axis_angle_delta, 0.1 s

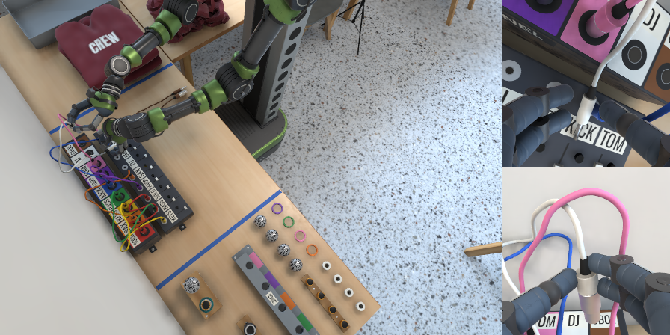R 750 -12 997, 98 1 -20, 2 -100 5, 10, tips 0 -15 144, 12 9 146, -12 15 146. L 702 51 867, 38 -17 -91, 35 -88 31, 22, tips 0 20 145, 12 -19 147, -12 -19 147. Base. Camera 697 696 2020, -29 -22 -93, -77 63 9

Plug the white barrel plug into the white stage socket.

right position: 0.0 0.0 0.0; rotation: 0.99 0.10 0.10 0.2; gripper: 0.0; thumb: 0.0 1.7 -0.8; index: 0.0 -1.5 -0.7; middle: 0.0 -1.4 -0.6
left position: 0.4 -0.1 -0.8; rotation: 0.02 -1.00 0.00 0.9; gripper: 2.2; thumb: 0.0 0.1 0.1; index: 0.0 0.0 0.0; middle: 0.0 0.0 0.0
base: 0.0 0.0 0.0
